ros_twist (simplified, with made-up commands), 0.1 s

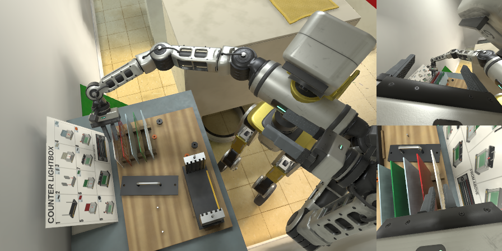R 526 -477 974, 30 50 -81, 86 -51 1, 20. L 298 18 1430, 0 -100 -6, -84 3 -53, 110. Base. Camera 576 43 1845, -31 -34 -89, -69 72 -3

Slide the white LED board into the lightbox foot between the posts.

right_twist: {linear: {x: 0.000, y: 0.000, z: 0.000}, angular: {x: 0.00, y: 0.00, z: 0.00}}
right_gripper: {position: 0.000}
left_twist: {linear: {x: 0.000, y: 0.000, z: 0.000}, angular: {x: 0.00, y: 0.00, z: 0.00}}
left_gripper: {position: 0.110}
cmd_vel: {linear: {x: 0.000, y: 0.000}, angular: {z: 0.00}}
